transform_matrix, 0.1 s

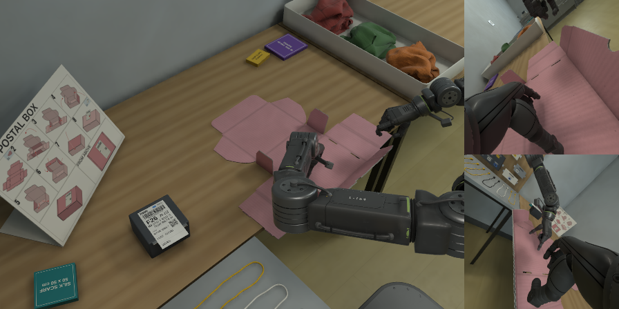R 417 -147 97, 15 25 -96, 47 83 29, 25, tips 13 13 91, 13 66 91, 5 37 62, -8 34 56, -17 33 50. L 515 50 25, 0 0 -100, -34 94 0, 59, tips 13 10 103, 13 -88 104, 5 -36 62, -8 -33 56, -18 -33 50. Base. Camera -7 832 1076, 50 -44 -74, -65 -76 1
right matrix: -0.871 0.466 0.153 0.417 0.490 0.835 0.250 -0.147 -0.011 0.293 -0.956 0.097; gripper: 0.025; thumb: 0.013 0.013 0.091; index: 0.013 0.066 0.091; middle: 0.005 0.037 0.062; ring: -0.008 0.034 0.056; little: -0.017 0.033 0.050
left matrix: -0.940 -0.342 -0.001 0.515 -0.342 0.940 0.004 0.050 0.000 0.005 -1.000 0.025; gripper: 0.059; thumb: 0.013 0.010 0.103; index: 0.013 -0.088 0.104; middle: 0.005 -0.036 0.062; ring: -0.008 -0.033 0.056; little: -0.018 -0.033 0.050
base: 0.000 0.000 0.000

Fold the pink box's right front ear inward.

right matrix: -0.882 0.451 0.138 0.393 0.472 0.844 0.256 -0.145 -0.001 0.290 -0.957 0.058; middle: 0.005 0.037 0.063; ring: -0.009 0.034 0.056; little: -0.018 0.033 0.051
left matrix: -0.962 -0.273 0.001 0.521 -0.273 0.962 0.002 0.051 -0.002 0.001 -1.000 0.005; index: 0.013 -0.089 0.104
